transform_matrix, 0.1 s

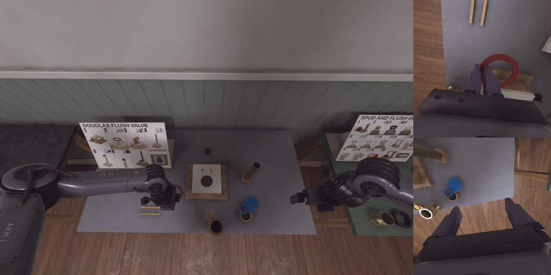R 310 -378 288, 0 0 -100, -1 -100 0, 94. L 329 158 130, 0 0 -100, 100 0 0, 13. Base. Head 0 62. Camera 224 0 960, 47 0 -88, 0 -100 0
right matrix: 1.000 -0.015 0.001 0.310 -0.015 -1.000 0.001 -0.378 0.001 -0.001 -1.000 0.288; gripper: 0.094
left matrix: 0.002 1.000 -0.002 0.329 1.000 -0.002 0.002 0.158 0.002 -0.002 -1.000 0.130; gripper: 0.013
base: 0.000 0.000 0.000
head: -0.002 1.083

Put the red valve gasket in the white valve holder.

right matrix: 1.000 -0.015 0.001 0.310 -0.015 -1.000 0.002 -0.378 0.001 -0.002 -1.000 0.288
left matrix: 0.003 1.000 -0.002 0.346 1.000 -0.003 0.003 0.105 0.003 -0.002 -1.000 0.133; gripper: 0.000
